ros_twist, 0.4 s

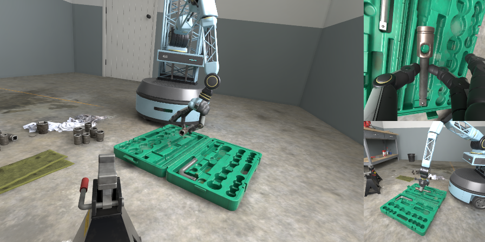R 636 235 155, 14 -33 -93, -20 -93 30, 14, tips 0 -20 175, 30 95 176, 0 17 177, -30 95 176. Camera 1683 360 528, -94 -15 -31, -19 97 12

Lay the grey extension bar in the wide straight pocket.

twist: {linear: {x: -0.050, y: 0.223, z: -0.033}, angular: {x: 0.26, y: 0.03, z: -0.24}}
gripper: {position: 0.000}
thumb: {thumb_x: 0.000, thumb_y: 0.000, thumb_z: 0.000}
index: {index_x: 0.000, index_y: 0.000, index_z: 0.000}
middle: {middle_x: 0.000, middle_y: 0.000, middle_z: 0.000}
ring: {ring_x: 0.000, ring_y: 0.000, ring_z: 0.000}
